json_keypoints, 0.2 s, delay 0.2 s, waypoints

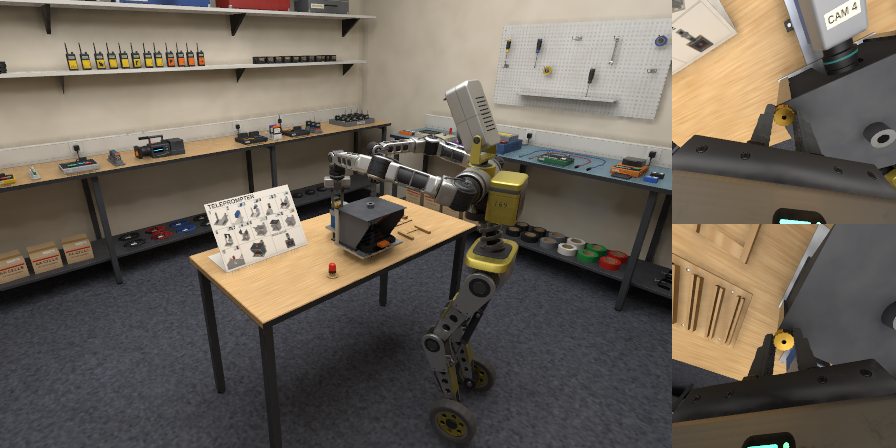R 521 -34 235, 0 0 -100, -39 92 0, 26. L 588 178 236, -1 0 -100, -83 -55 1, 27. Base. Camera -322 1621 874, 49 -77 -39, -84 -53 -1
{"right": {"points": [521.0, -33.5, 355.4, 529.7, -54.9, 235.5, 512.0, -12.6, 235.4]}, "left": {"points": [588.9, 178.2, 355.7, 568.4, 165.2, 235.9, 607.6, 191.2, 235.6]}, "base": [0.0, 0.0, 0.000]}

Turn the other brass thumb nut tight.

{"right": {"points": [521.3, -33.4, 354.9, 516.3, -42.3, 235.0, 525.7, -24.6, 234.9]}, "left": {"points": [589.1, 177.9, 356.6, 578.2, 180.9, 236.7, 597.6, 174.7, 236.5]}, "base": [-0.4, 0.1, 0.000]}
